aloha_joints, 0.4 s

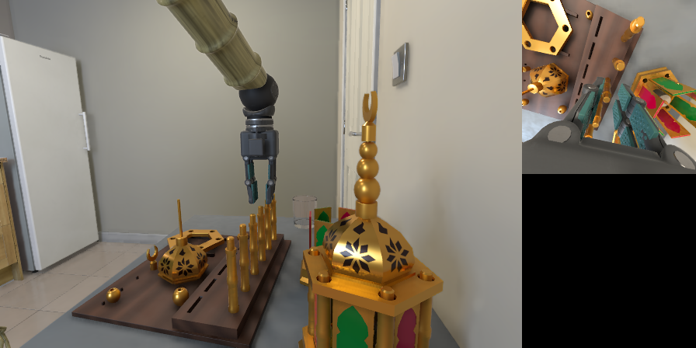R joints 127 17 40 91 -49 -60 -18, 808 -70 186, 0 0 -100, 89 -45 0, 26. Torso joints 581. Base. Camera 638 -674 334, 27 95 -16, 96 -28 -3
[2.219, 0.304, 0.699, 1.581, -0.851, -1.048, -0.315, 0.23, 0.581, 0.000, 0.000, 0.000]

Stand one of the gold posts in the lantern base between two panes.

[2.213, 0.302, 0.696, 1.579, -0.852, -1.042, -0.315, 0.23, 0.581, 0.000, 0.000, 0.000]
